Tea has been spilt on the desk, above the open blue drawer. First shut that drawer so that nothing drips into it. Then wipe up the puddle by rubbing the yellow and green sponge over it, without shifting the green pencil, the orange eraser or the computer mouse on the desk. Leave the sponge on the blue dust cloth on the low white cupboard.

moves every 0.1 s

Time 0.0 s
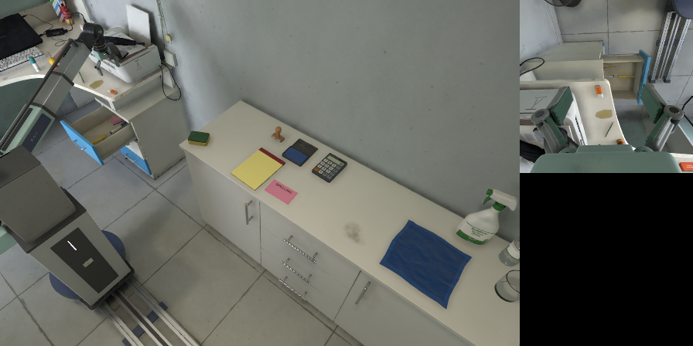C550 R293758648500600500437500423096e284709626

R500500500500500500496
R494506498501500499500
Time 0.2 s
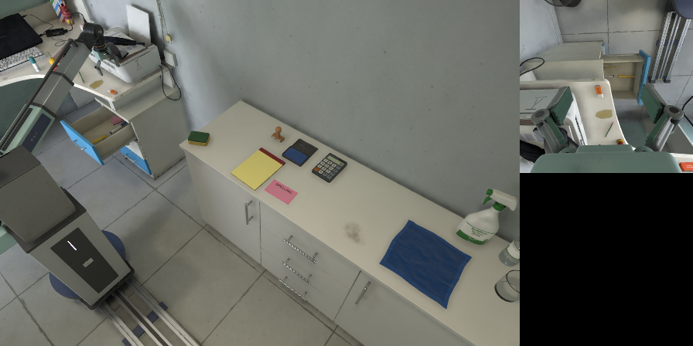C550 R293758649500600500437500423095e284709626

R485516496503500498489
R473529492505500496500
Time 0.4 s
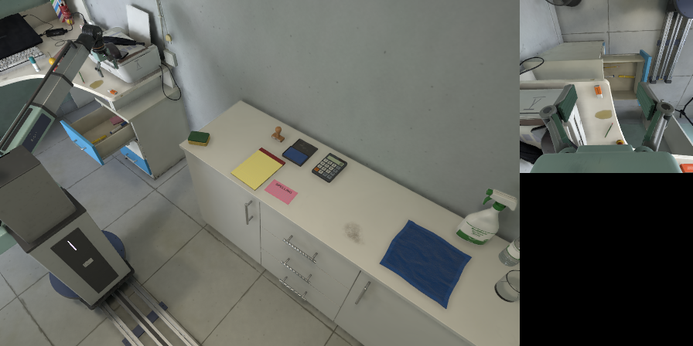C550 R291761648501600501437502423085e283711626

R462540490507500494493
R455548488509500493500
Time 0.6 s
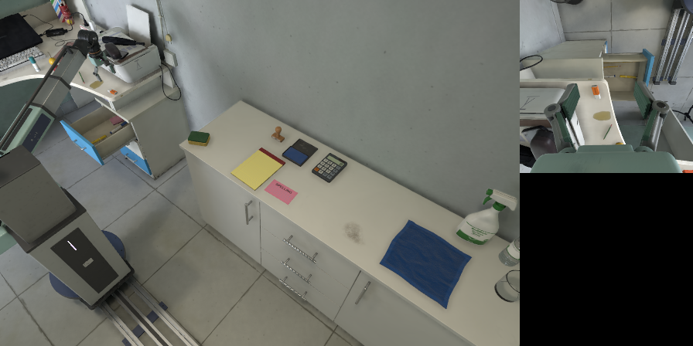C550 R285767646504600505437507423079e277716622

R452552487509500492492
R451553486510500492500
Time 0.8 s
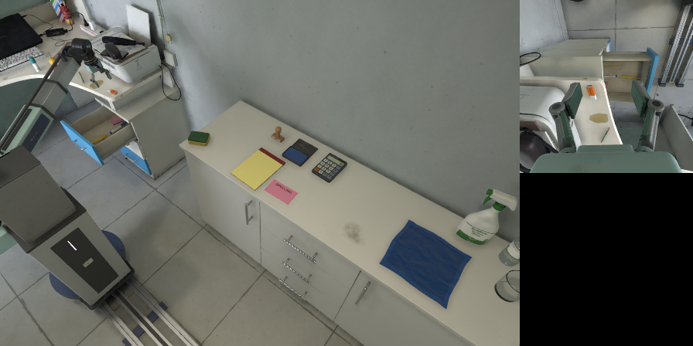C550 R277775644509599510437513423072e268723617

R450553486510500492493
R450552486510500492500
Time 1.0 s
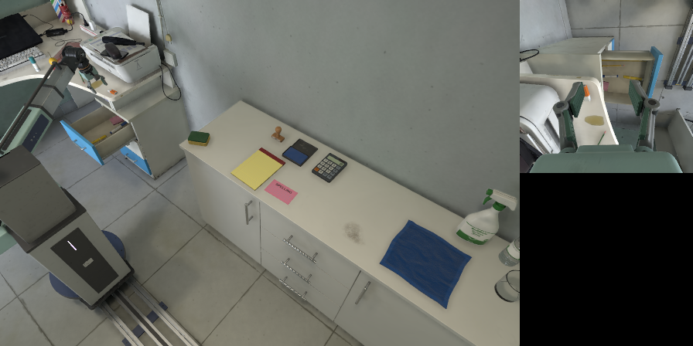C550 R270783642513598515438520424065e259731611

R450553486510500492493
R450552486510500492500
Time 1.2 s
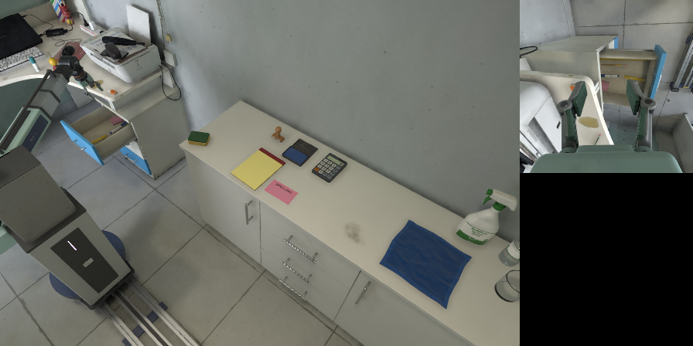C550 R262792640517596520439527426059e250739606

R450553486510500493492
R450552486510500493500
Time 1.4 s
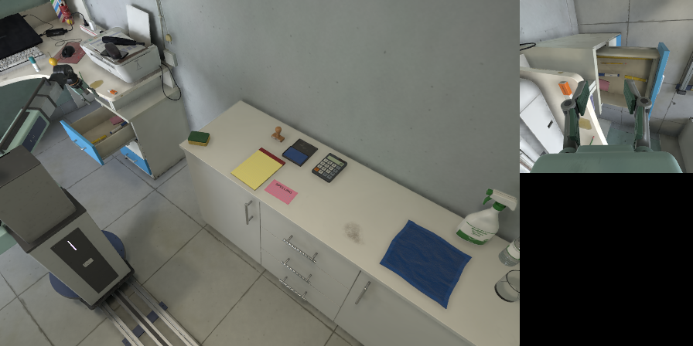C550 R256798639520595524440532427052e242747600

R450553486510500493493
R449553486510499492500
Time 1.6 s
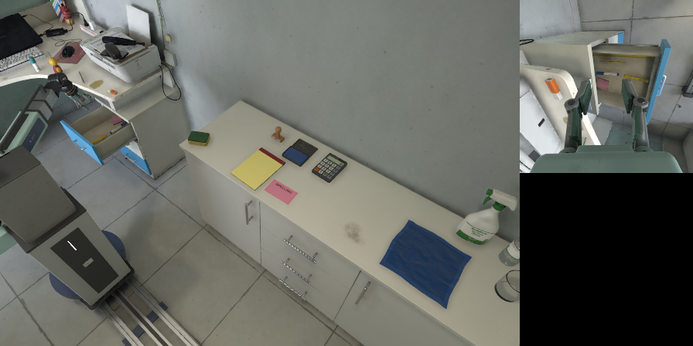C550 R247808636525592530441539429045e233755595

R449553486510499492493
R449552486509499492500
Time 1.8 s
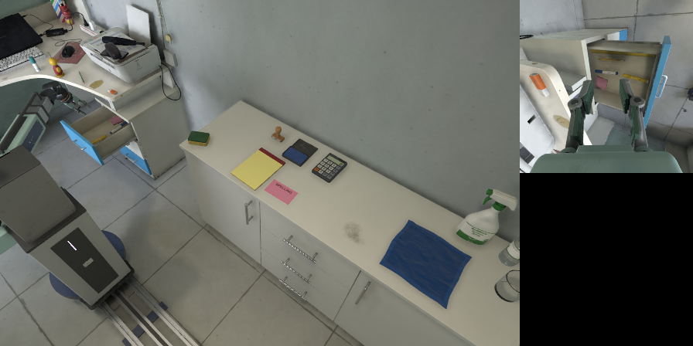C550 R241814634528590534443544431039e225764590

R450552486509500493493
R450552486509500493500
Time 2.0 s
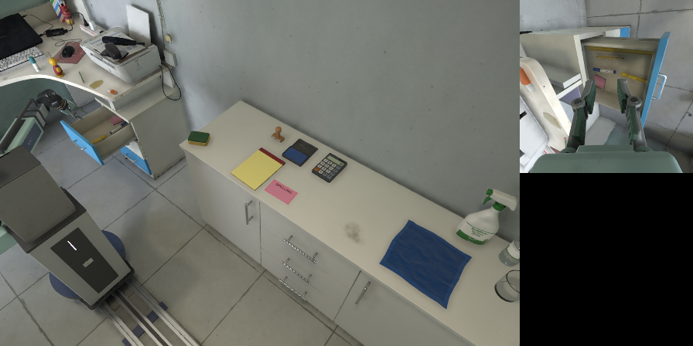C550 R231824632533586539446551434032e217772586

R450553486510500493492
R450553486510500492500
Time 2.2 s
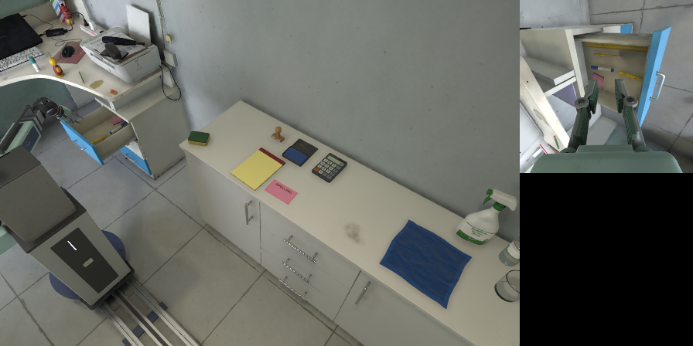C550 R223833630537582544448557437024e209780581

R450553486510500492493
R449552486509500493500
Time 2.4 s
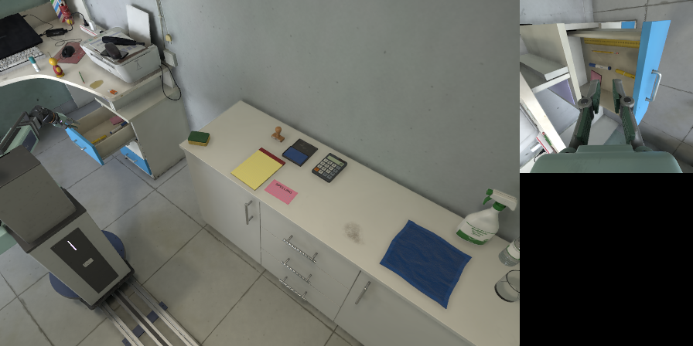C550 R216841627540578548451563440018e201789577

R449552486509499493493
R449552486509499493500
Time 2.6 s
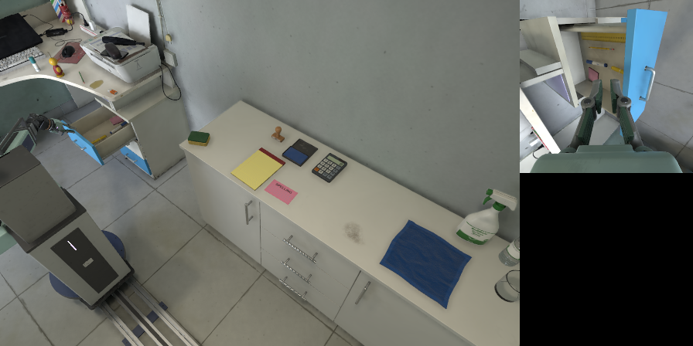C550 R208849625543574552453568443012e193797574

R450553486510500493494
R452554490510500492500
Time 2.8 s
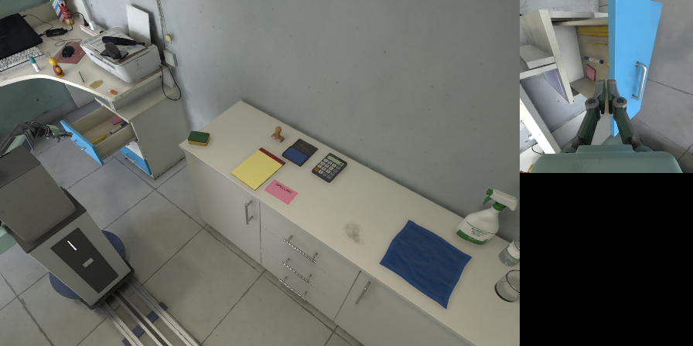C550 R200857623546569556456573447002e185806571

R454556496511500492495
R462555508510500492500
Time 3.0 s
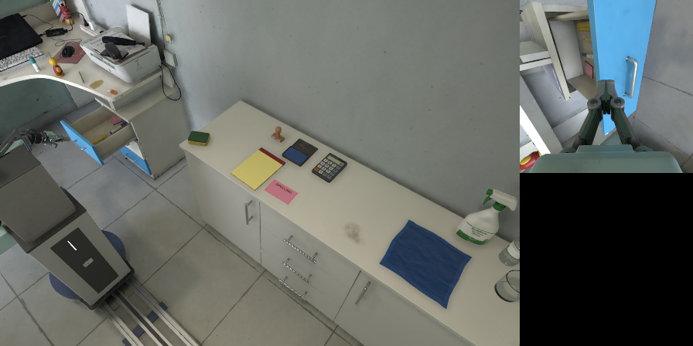C550 R193866623549563560460578451000e178816569

R473552521508500494500
R487545533
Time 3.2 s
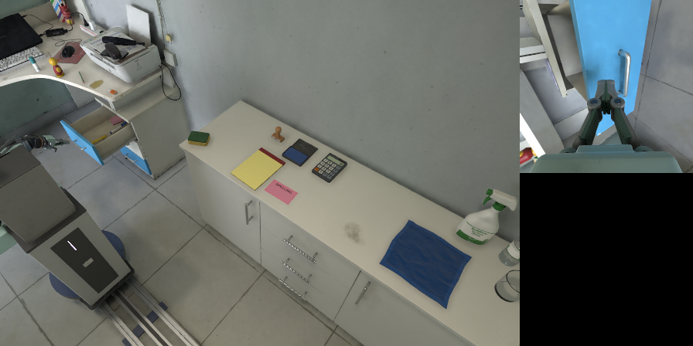C550 R189874626552558563463581455000e171826570

R499536542
R506527541
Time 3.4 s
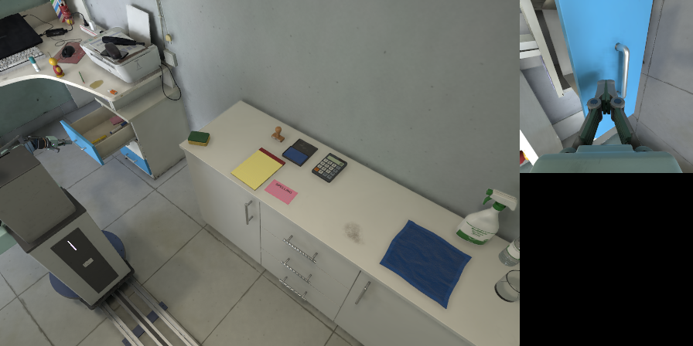C550 R189879632552558563463582456000e169833576

R509518536500500500500
R508511525
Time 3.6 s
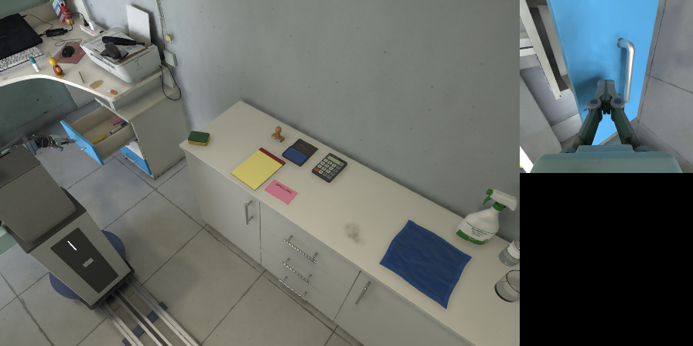C550 R190882638552558563463582456000e170836582

hold
hold
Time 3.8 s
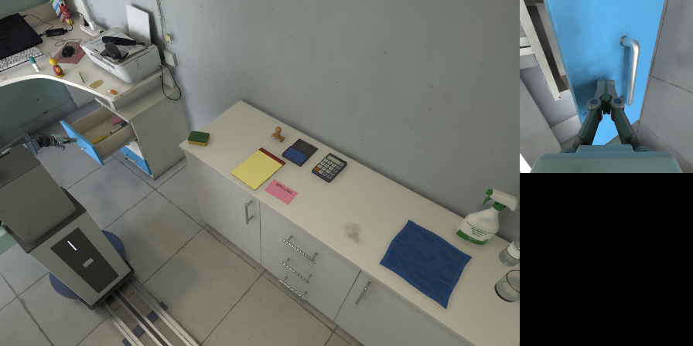C550 R191883640552558563463582456000e171838585

hold
hold
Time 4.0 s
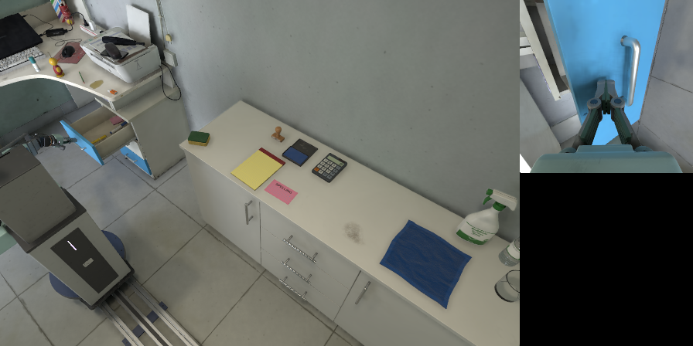C550 R191883640552558563463582456000e171838585

R504500506
R509500512
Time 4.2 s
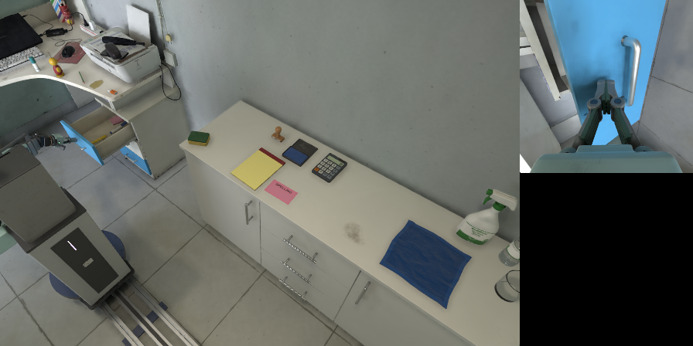C550 R191883641552558563463582456000e171838585

R516500520
R522500526
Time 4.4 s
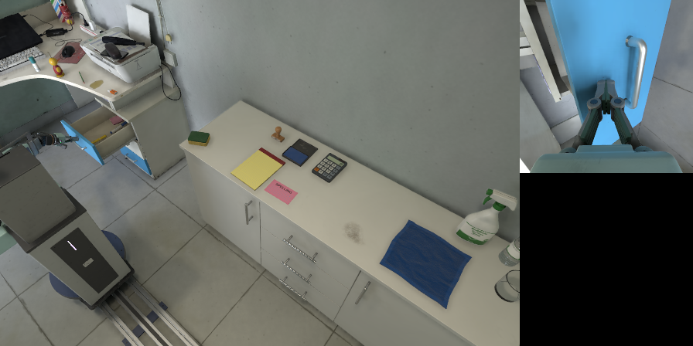C550 R194883644552558563463582455000e173838587

R528500534
R534500541
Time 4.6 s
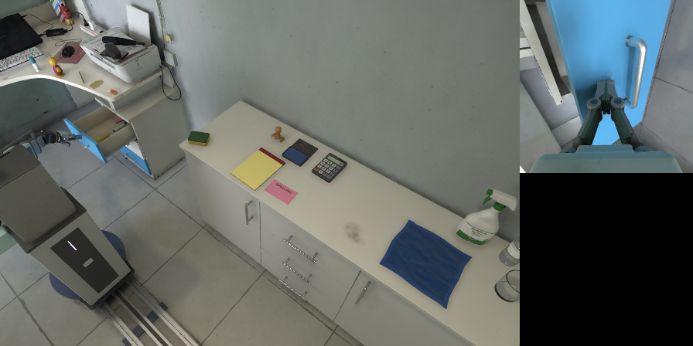C550 R198883649552558563463582455000e176838591

R537500546
R539500548
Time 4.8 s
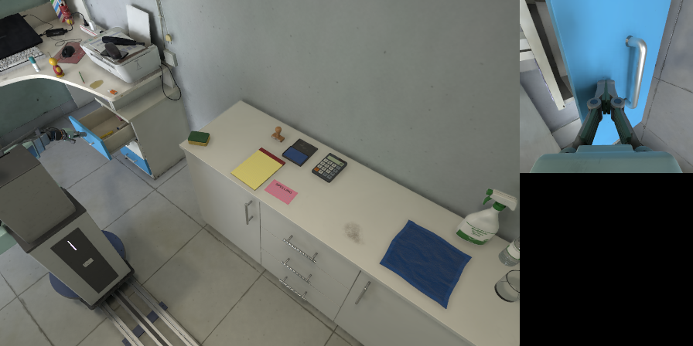C550 R204883656552558563463582455000e180838598

R539500548
R539500548
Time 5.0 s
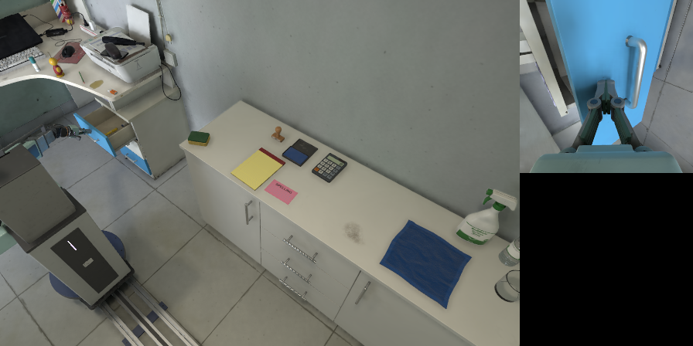C550 R210883663552558563463582455000e185838605

R539500548
R540500548
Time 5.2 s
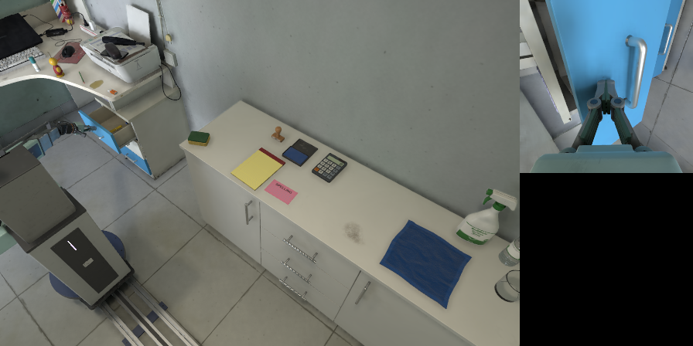C550 R216883671552558563463582455000e190839611

R540500547
R539500547
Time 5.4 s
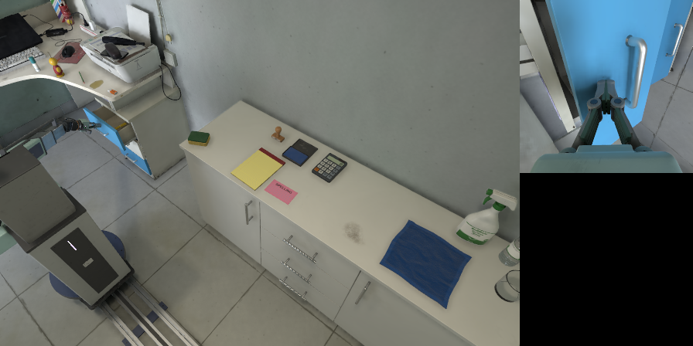C550 R222883678552558563463582455000e195839618

R539500546
R538500545
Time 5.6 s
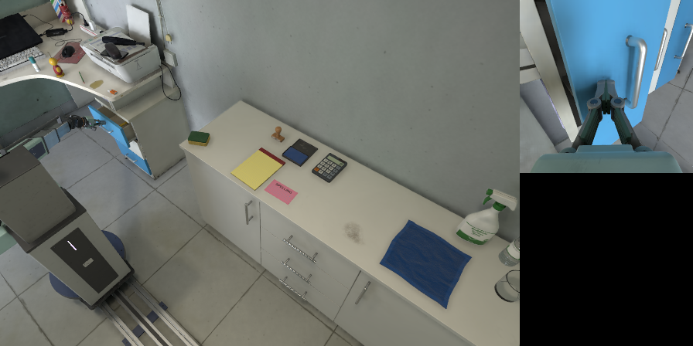C550 R227883685552558563463582455000e200839625

R532500539
R526500531
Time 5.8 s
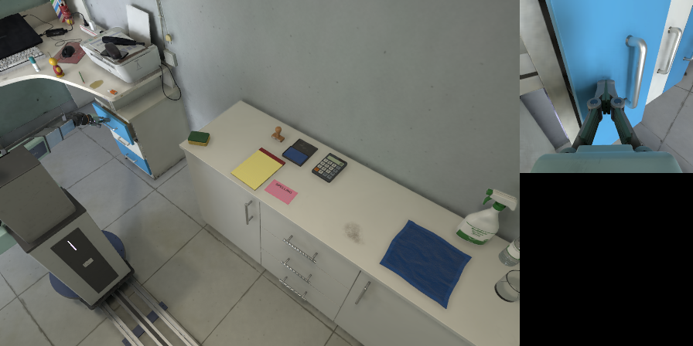C550 R231883690552558563463582455000e205840632

R518500521
R511500513
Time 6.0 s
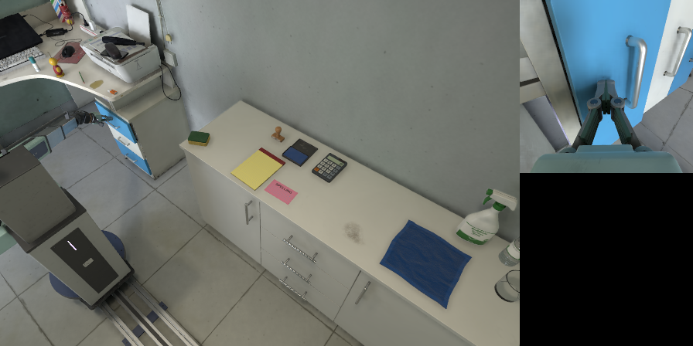C550 R235883695552558563463582455000e208840635

R507500508
R504500505
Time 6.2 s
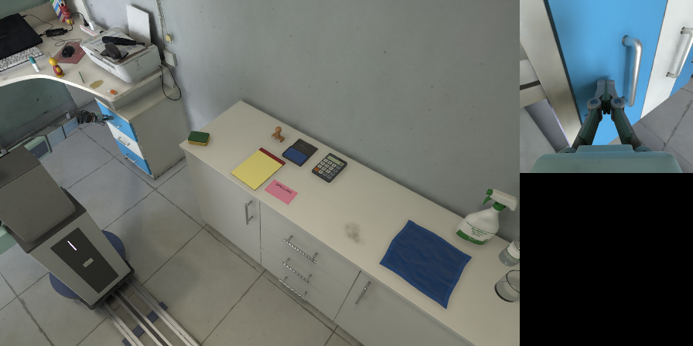C550 R236883696552558563463582456000e209840637

R504500504
R503500504
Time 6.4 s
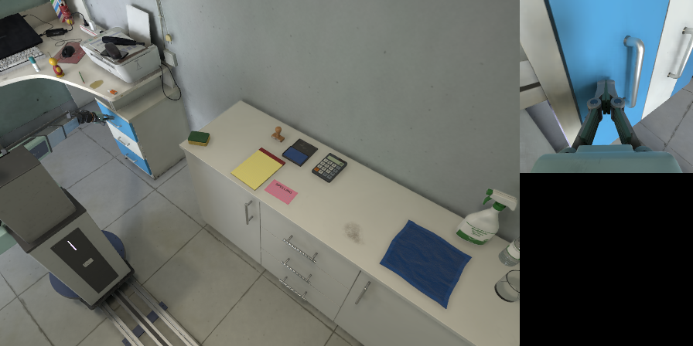C550 R237883696552558563463582456000e210840638

R503500504
R503500504
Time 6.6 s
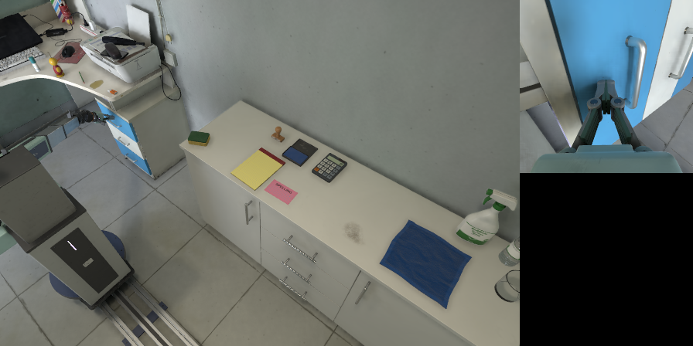C550 R237883697552558563463582456000e210840638

R503500504
R503500504
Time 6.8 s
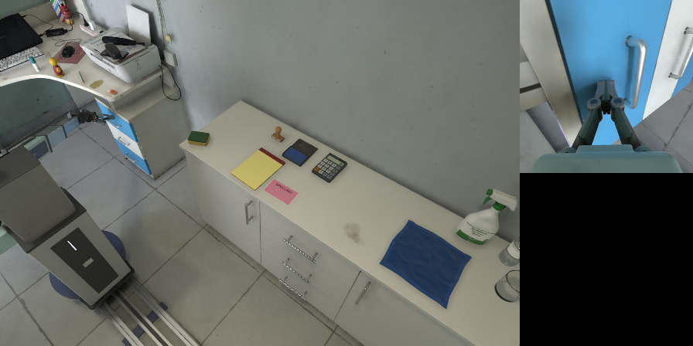C550 R237883697552558563463582455000e210840638

hold
R503500504
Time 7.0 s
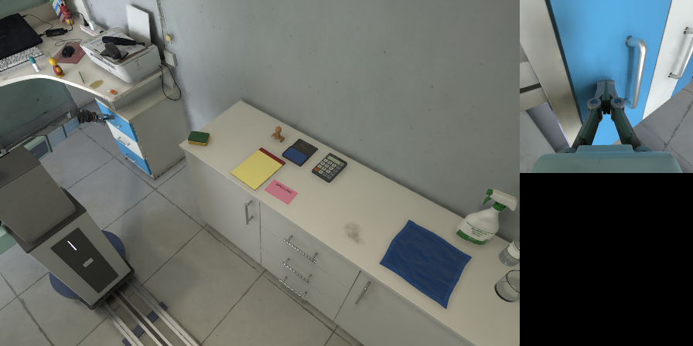C550 R237883697552558563463582455000e210840638

hold
hold
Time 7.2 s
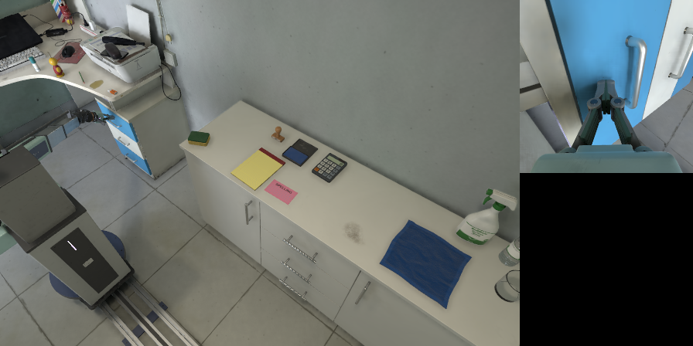C550 R237883697552558563463581455000e210840638

R501497490
R499493475
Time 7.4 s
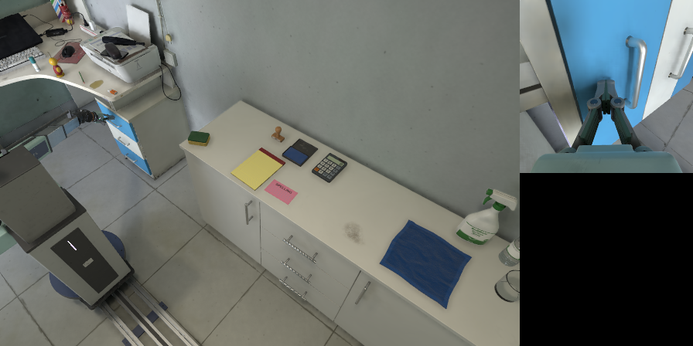C550 R238883696552558563463582455000e210840638

R496488454
R492485439
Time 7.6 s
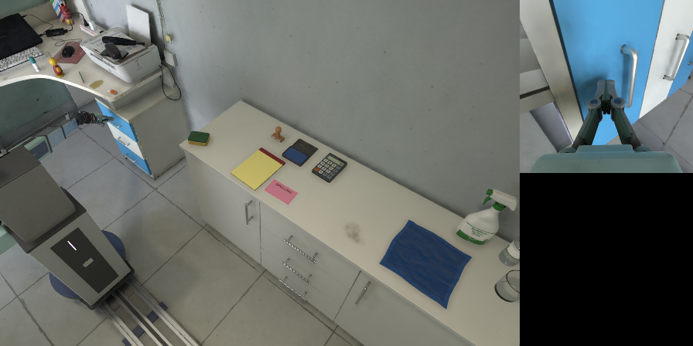C550 R237881689552558563463582456000e210838633

R493482430
R497480427
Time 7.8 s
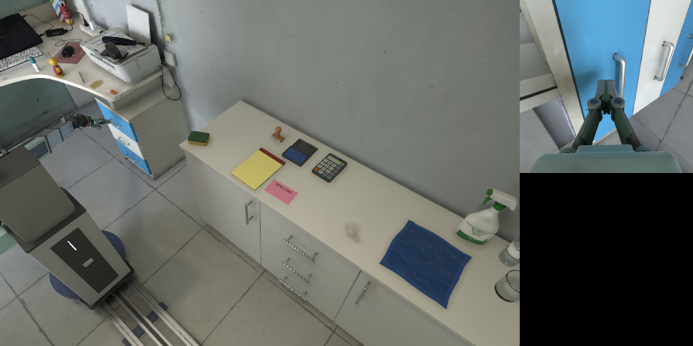C550 R236878678552557563463582456000e209836623

R504476429500501500500
R511474434501503501510
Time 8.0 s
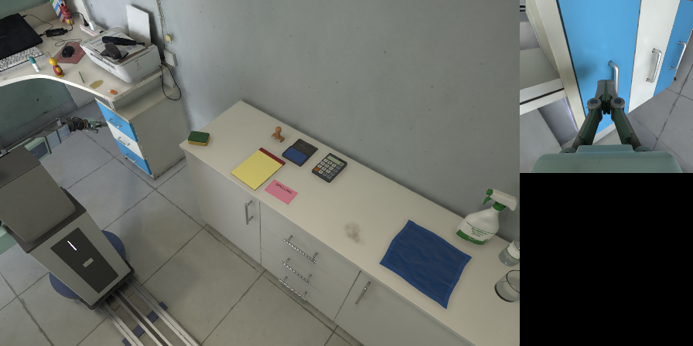C550 R236876670552557563463582456000e209832611

R519473444502509504508
R524473453503515507511
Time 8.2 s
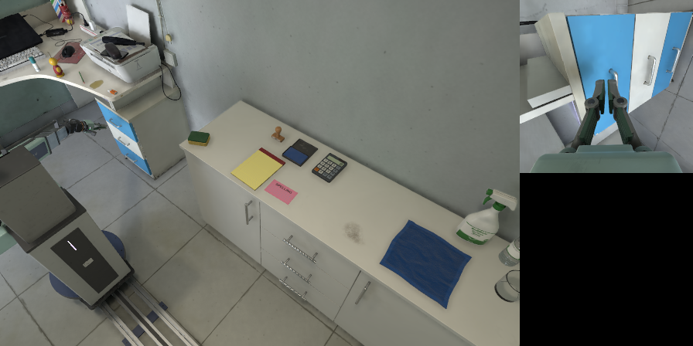C550 R239870658554558562460582459009e211828602

R529473462504520510500
R533473467505523511507
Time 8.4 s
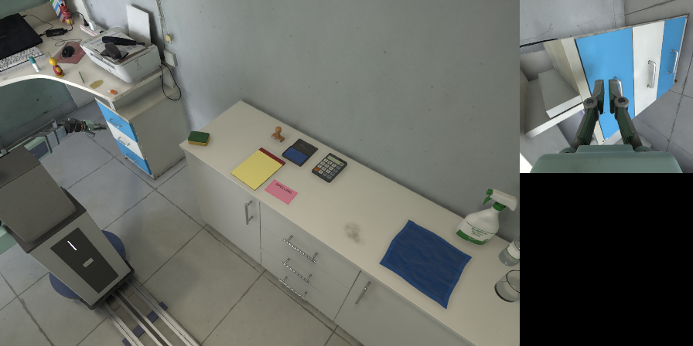C550 R242867654556559558454581463007e213823598

R539472472505524511500
R542470475506524511506
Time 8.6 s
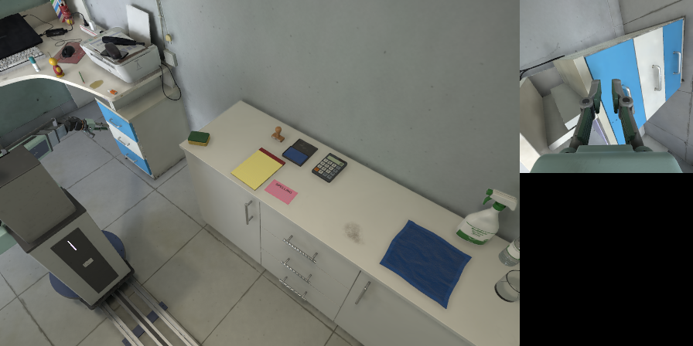C550 R248863649559561553445578472016e216818596

R545469477505523511500
R547468477506523511505
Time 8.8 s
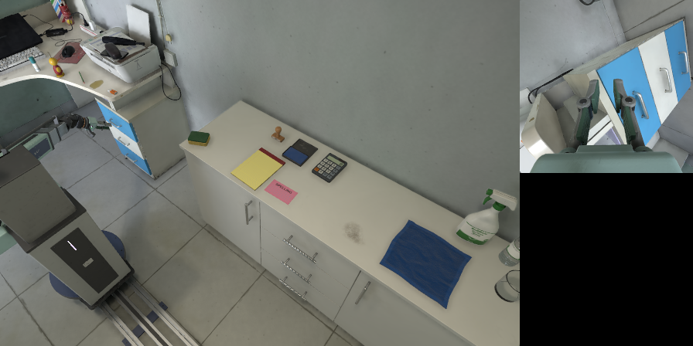C550 R257857644562564545435575484024e221813595

R547469477505523511500
R547468478505524511505
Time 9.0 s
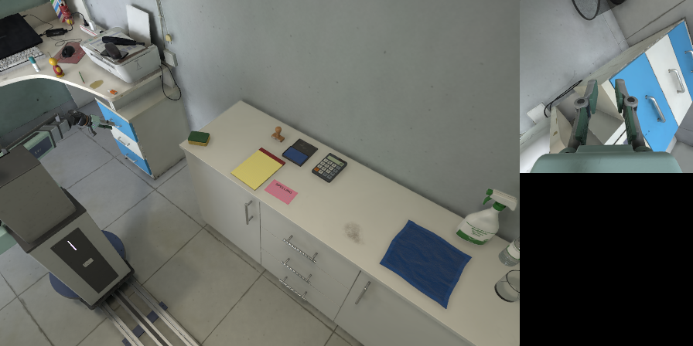C550 R264852641563566540429571494029e226808595

R547468478505524511500
R547468478505524511506
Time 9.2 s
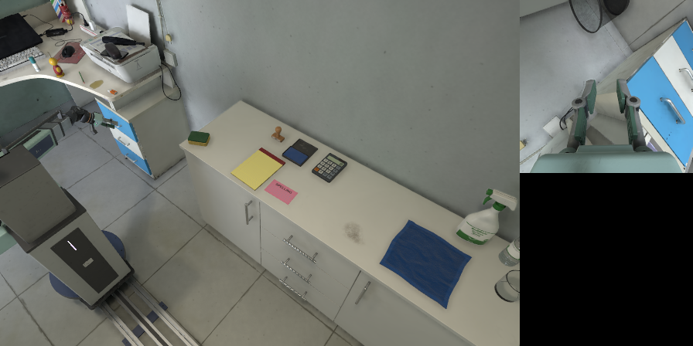C550 R271847638564569533425566506034e232802595

R547469478506523511500
R547469478506523511505
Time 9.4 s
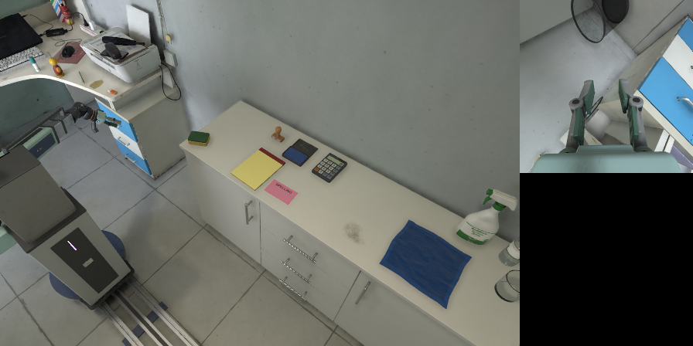C550 R279842634563572527423561517039e238796595

R547469478505523510500
R547468478505523510505
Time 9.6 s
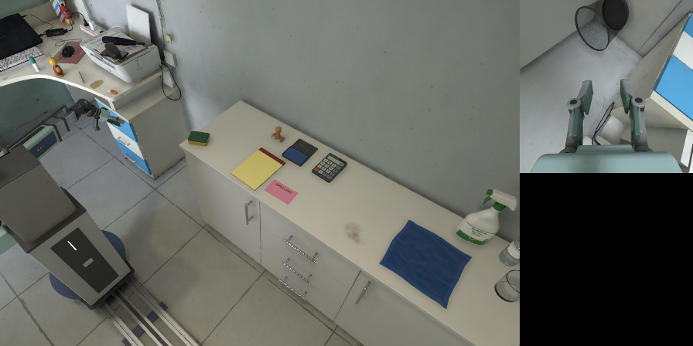C550 R286837631562575522422556528044e245791594

R546468478505523511500
R546468478505523511505
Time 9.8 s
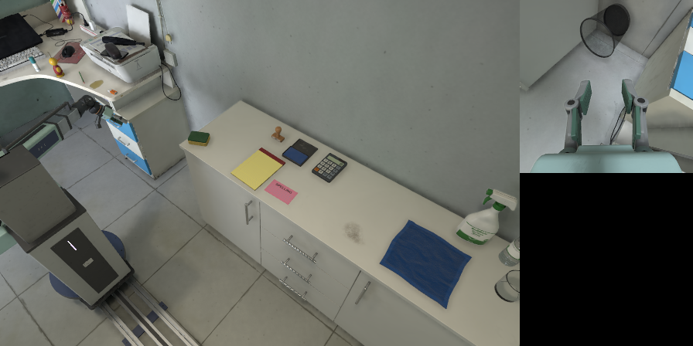C550 R291834628561578518423552536046e252786594

R546468478505524511500
R547469479505524511506
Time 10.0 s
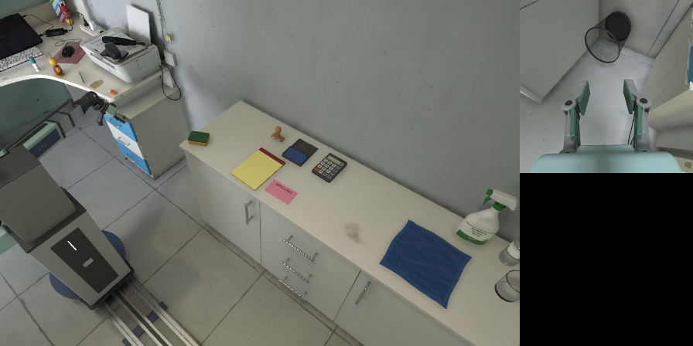C550 R300828624557582511426545550054e259780594

R547469479505524511500
R547469478506523511505
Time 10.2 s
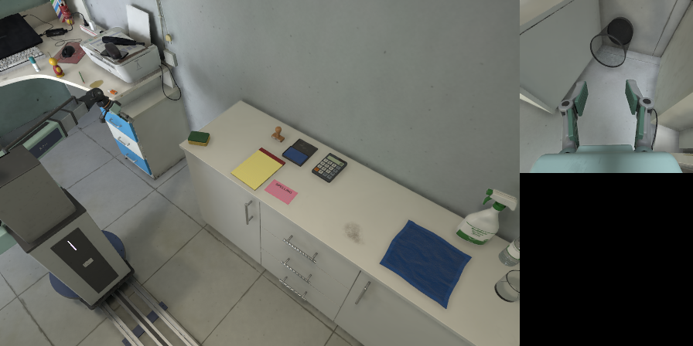C550 R307823621553585506430538561059e267774594

R546468478506523510500
R546468478505523510505
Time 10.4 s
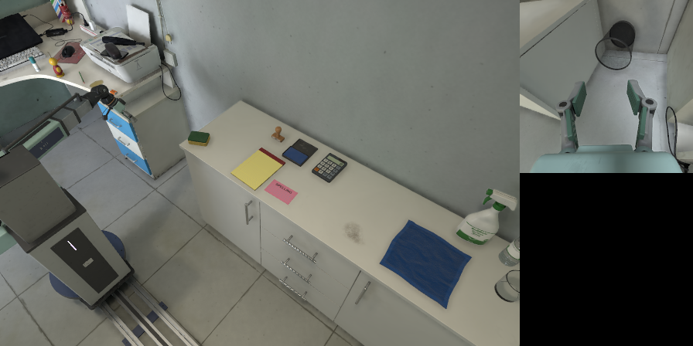C550 R313819618549587504435534568061e275769593

R546468479505523511500
R546468479505523511505
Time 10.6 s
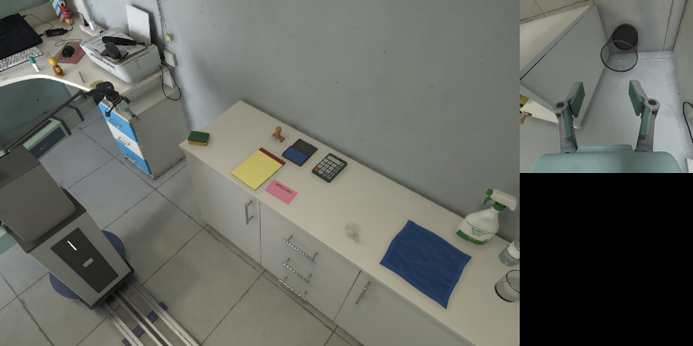C550 R322813614543590500444527578068e284764592

R546468479505523511500
R546469478505523511506
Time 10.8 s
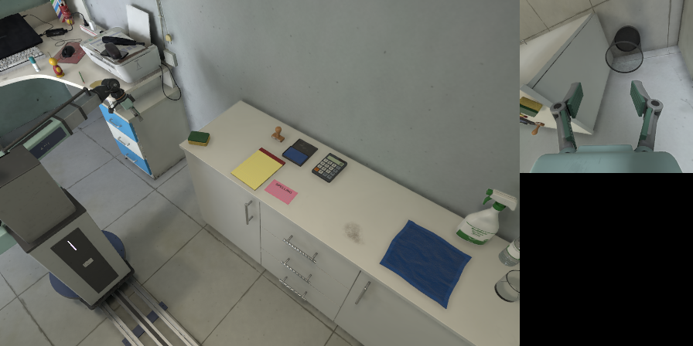C550 R327809612539592498450523584070e293758591

R546468479505523511500
R546468479505523511505
